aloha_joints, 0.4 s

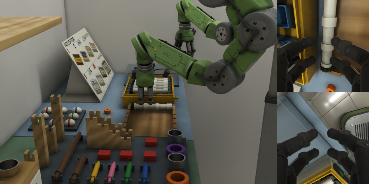R joints 32 -33 90 55 120 147 -77, 392 -391 962, 0 0 -100, -97 24 0, 14, tips 18 -15 147, 18 15 147, -18 15 146, -18 -15 146. L joints -11 -49 71 86 56 -118 -12, 380 66 903, 13 -31 -94, -37 86 -34, 24, tips 19 20 146, 18 -20 147, -18 -20 147, -18 20 147. Torso joints 748. Base. Camera -149 1117 1363, 44 -83 -34, -88 -47 -2
[-0.193, -0.859, 1.239, 1.498, 0.982, -2.058, -0.215, 0.19, 0.019, 0.020, 0.146, 0.018, -0.020, 0.147, -0.018, -0.020, 0.147, -0.018, 0.020, 0.147, 0.552, -0.574, 1.572, 0.961, 2.103, 2.564, -1.347, 0.11, 0.018, -0.015, 0.147, 0.018, 0.015, 0.147, -0.018, 0.015, 0.146, -0.018, -0.015, 0.146, 0.748, 0.000, 0.000, 0.000]

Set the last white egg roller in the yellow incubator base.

[-0.187, -0.828, 1.180, 1.478, 0.950, -1.998, -0.276, 0.19, 0.019, 0.020, 0.146, 0.018, -0.020, 0.147, -0.018, -0.019, 0.147, -0.018, 0.020, 0.147, 0.552, -0.574, 1.571, 0.961, 2.103, 2.564, -1.347, 0.11, 0.018, -0.015, 0.147, 0.018, 0.015, 0.147, -0.018, 0.015, 0.146, -0.018, -0.015, 0.146, 0.748, 0.000, 0.000, 0.000]
